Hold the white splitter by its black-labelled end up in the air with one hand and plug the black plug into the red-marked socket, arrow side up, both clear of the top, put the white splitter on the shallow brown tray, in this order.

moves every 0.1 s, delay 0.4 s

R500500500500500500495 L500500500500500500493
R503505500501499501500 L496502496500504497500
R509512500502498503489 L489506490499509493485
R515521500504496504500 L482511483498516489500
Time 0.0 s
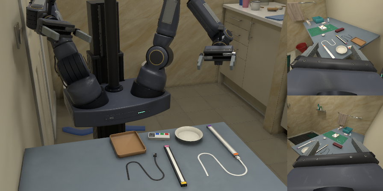C525 R444561489570513430434474430110e388549607 L564600530469524408407512535110e536531615

R520527500505495506485 L476515478498521486485
R522531500506494507500 L474516476498524483500
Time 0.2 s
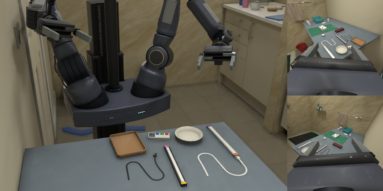C525 R444561489570513430434474429110e388549607 L564600530469524408407512535110e536531615

R522531501506493507495 L474517475498525482493
R522532501506493507500 L474518475498525482500
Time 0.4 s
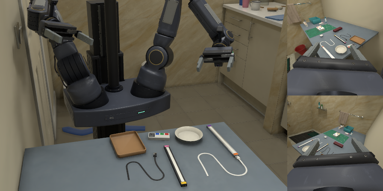C525 R447564489571516431436474428102e388549605 L561602528463525411411518542096e538531614

R522531500505494507494 L474517476498524483492
R522532501505494507500 L474517477498524483500
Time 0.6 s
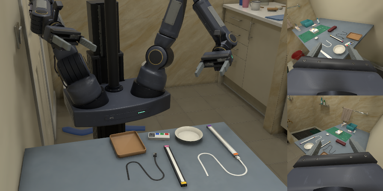C525 R451570489573522435440474424094e387547602 L556605523452529417421528555088e544533611

R521532501506494507495 L475518477498524483493
R522531501506494507500 L476518477498525483500
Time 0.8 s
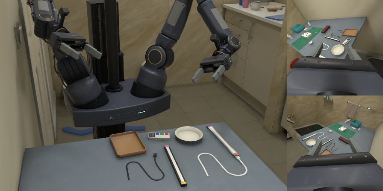C525 R456577489575528440445475420089e387544598 L551609518441535427437538568081e550535608

R522531501506494507495 L477518477498525483493
R521531502506494506500 L477518477498524483500
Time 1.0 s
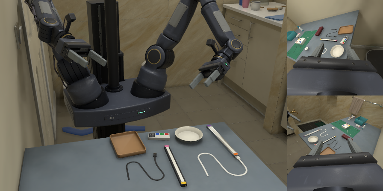C525 R462585489576536445451475416083e387541589 L544613511433543440460547579073e557538600

R520531502506494506495 L477518477498524482493
R521531502506494507500 L478517477498524482500
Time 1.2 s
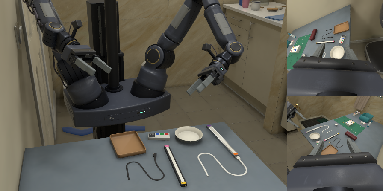C525 R465590489576540449455476414078e387539586 L540617508429549449476551582066e559539597

R521530501505494507494 L479517478498524483492
R521530502505494507500 L479518478498524483500
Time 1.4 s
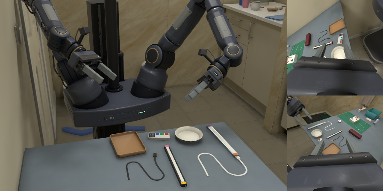C525 R470597489576546454460478411073e388537579 L536620503427557461498554584059e562542590

R520530502505494506495 L480517477497524483493
R520530502506493506500 L480517476497524483500
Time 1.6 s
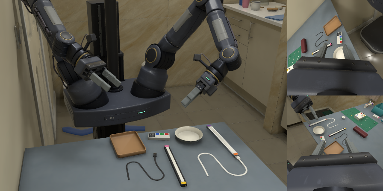C525 R475605489575553461466481408068e391534566 L530625496431568476525554581052e563546577

R520530502506494507495 L481517476498524483493
R520530502505494507500 L481517476498524483500
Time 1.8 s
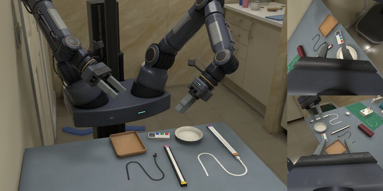C525 R480612489574558466471483406062e394533558 L526629491436576487545550574044e561548568

R521530503505494507500 L481517476497524482500
R521530502506494507500 L481517475497524482500
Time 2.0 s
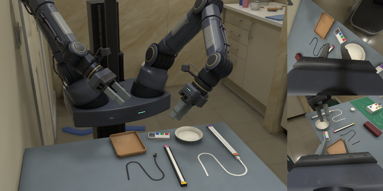C525 R483617490573562471475485404057e396533553 L522632487442581494559547566037e560550564

R520529502506494507500 L482516475497524483500
R520530502506494507500 L482516474498525483500
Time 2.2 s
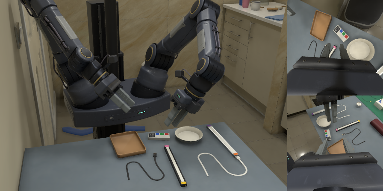C525 R488623490571566477480488403052e400533544 L519636482452588502575539554030e555553555

R520529502505494506500 L483515474498524483500
R517524502504495505500 L485512478498520485500
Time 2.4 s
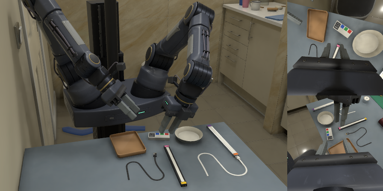C525 R493631490568572484486492401052e408535532 L514640476468594509590527535030e545558543

R512516502503496504500 L490508485498514490500
R506508502 L495504493498508495500
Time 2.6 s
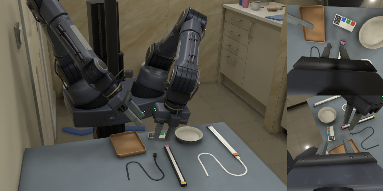C525 R496636490565575489490495401052e411535529 L511643471478597512596519521030e541560539

L499501498499503498500
R500500501
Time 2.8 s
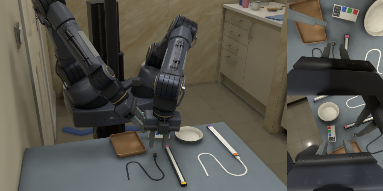C525 R501642490562578495494498400052e418538523 L507646466492599513600507504030e532565532

hold
hold
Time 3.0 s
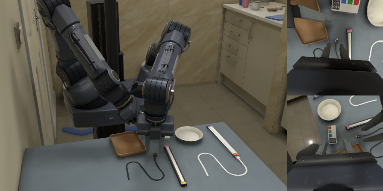C525 R503645491560580498497500400052e423539520 L505648463499599513600501496030e526569529

hold
hold
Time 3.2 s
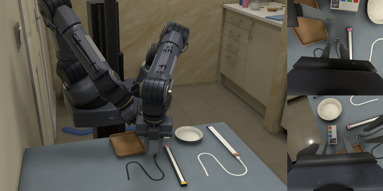C525 R503646491560580498497500400052e424539519 L505648463501599512600500494030e525569528

R501498501 L500499502
hold
L501499502
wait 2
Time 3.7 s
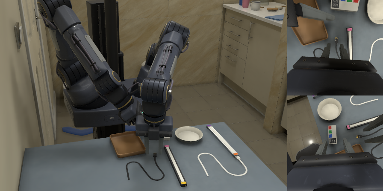C525 R503646491560580498497500400052e424539519 L505648463501599512600500494030e525569529

R505504505500501500492 L501503504500500500492
R509509508500501501500 L503508507
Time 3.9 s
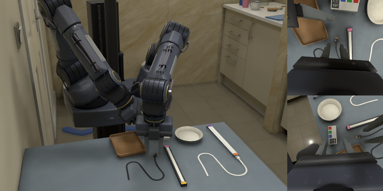C525 R503645491560580498497500400052e424539519 L505648463501599512600500494030e525569529

R508512509 L504510506
R505512505 L502510504
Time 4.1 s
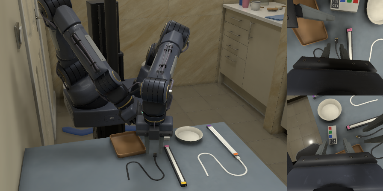C525 R503645491560580498497500400052e424539519 L505648463501599512600500494030e525569529

R501511503 L500508502
R501508502 L500506502
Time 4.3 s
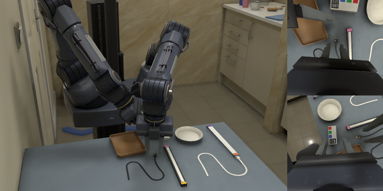C525 R504646491561580498496500400052e424540519 L505648463501599512600500494030e525569529

R500504501 L500503501
hold
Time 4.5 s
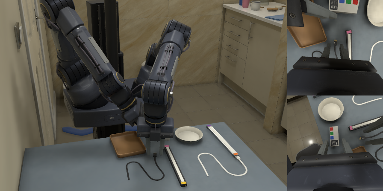C525 R506649493560580498496500400044e427541516 L507651464500599512600500494028e526569529

hold
R500499501500501500460 L500499501499500500478
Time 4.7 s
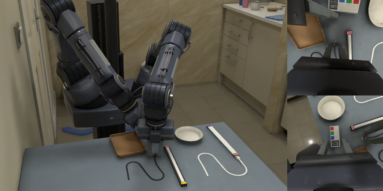C525 R506651493560580498496500400044e427542515 L506653465501599512600500494022e526569529

R500499501500501500460
R500499501500500500460
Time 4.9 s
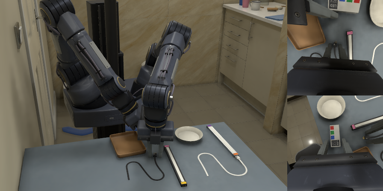C525 R506652493560580498496500400044e427543514 L507653465501599512600500494022e526569529

R500500501500500500465
hold
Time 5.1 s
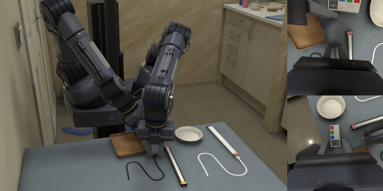C525 R506652493560580498496500400044e427543513 L506653465501599513600500494022e526569529

hold
hold
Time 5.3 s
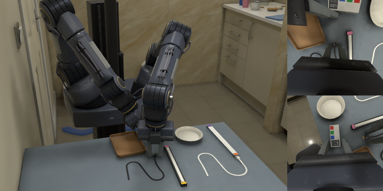C525 R506652493560580497495500400035e427543514 L506653465501599512600500494021e526569529

hold
hold
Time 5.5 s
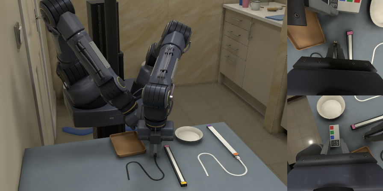C525 R506652493560580497495500400031e427543514 L506653465501599512600500494010e526569529

hold
R500494501 L501495501500499500500
R500488501500501499500 L502489501500496500500
R499479500499505497500 L505480502500488500500
R496473499499512495500 L508474504500478500500
R494469497498520492500 L512472507500470500500
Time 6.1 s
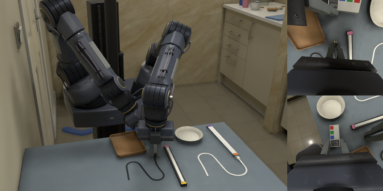C525 R506652493560580497495500400031e427543514 L506653465501599512600500494010e526569529

R492470496498526491500 L514473510500466500500
R488474495498530493500 L514474513500465500500
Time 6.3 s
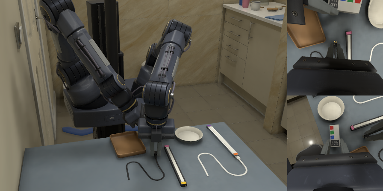C525 R506649493560580497494500400031e426542516 L507651465500599512600500499010e526568530

R486478496498531496500 L513476516500464500500
R486487497499532499500 L510484518500465500500
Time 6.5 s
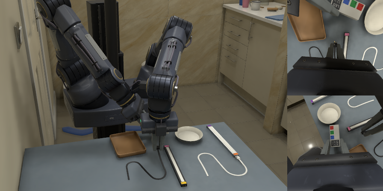C525 R505643493563577489483500401031e423539519 L509645465498599512599500517010e527565531

R486495497501532502500 L507492519500465500500
R484500497504531504500 L504498520500465500500
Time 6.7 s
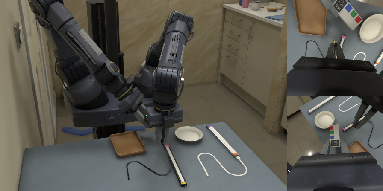C525 R503637491564573475464500407031e416538522 L512640467495599511591500541010e529561535

R484501498506529506500 L501499519500465501500
R486501500507524505500 L498499518500464501500e501485518
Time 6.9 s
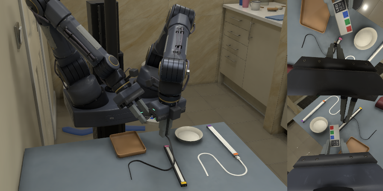C525 R500633491559571461444500417031e412536526 L515635471493599509578500563010e530556539

R491501502506516504500 L496499517501465500500e498486517
R495501502504509502500 L493499515501464500500
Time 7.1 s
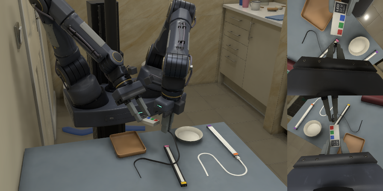C525 R497633490547572450427500432031e414535528 L516634475491599507560500580010e531552543

L490499511500465500500
L488499507500466500500
